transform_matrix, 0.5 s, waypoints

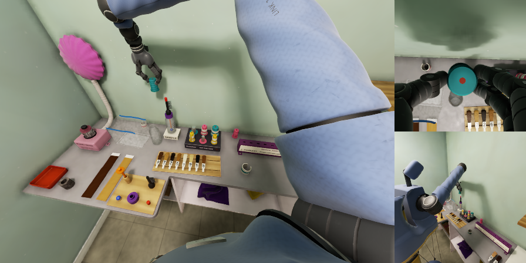R 963 -27 425, 27 -16 -95, -50 -86 0, 36, tips 0 -29 176, 15 30 178, -15 30 178. Head -19 44. Camera 136 -28 756, 68 -23 -70, -33 -95 0
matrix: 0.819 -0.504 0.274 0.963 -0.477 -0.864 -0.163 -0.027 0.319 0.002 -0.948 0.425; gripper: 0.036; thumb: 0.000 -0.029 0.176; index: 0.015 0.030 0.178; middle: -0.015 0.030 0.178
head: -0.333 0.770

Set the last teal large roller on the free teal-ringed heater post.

matrix: 0.950 -0.089 0.299 0.867 -0.083 -0.996 -0.032 -0.161 0.300 0.005 -0.954 0.418; gripper: 0.021; thumb: 0.000 -0.018 0.173; index: 0.015 0.022 0.175; middle: -0.015 0.019 0.175
